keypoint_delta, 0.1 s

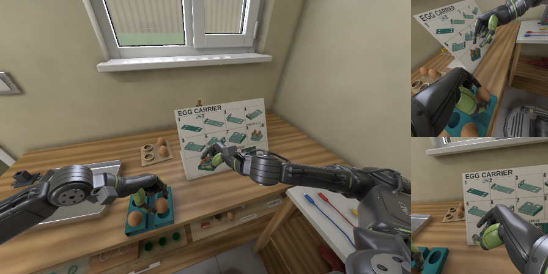R -6 375 346, -71 69 12, -2 -19 98, 9, tips 15 29 124, 15 64 125, 6 43 74, -10 41 66, -21 39 60. L -143 426 221, 37 91 -18, -49 3 -87, 23, tips 15 -20 124, 15 -71 125, 6 -45 63, -10 -42 56, -22 -42 51. Base. Camera 518, 0 61 79, 100 0 0

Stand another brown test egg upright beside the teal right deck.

R500500500500501496500499504t499499501i500500499m500500500r500500500l500500500 L499523499507500517492500491t500489498i501511498r500500500l500500500
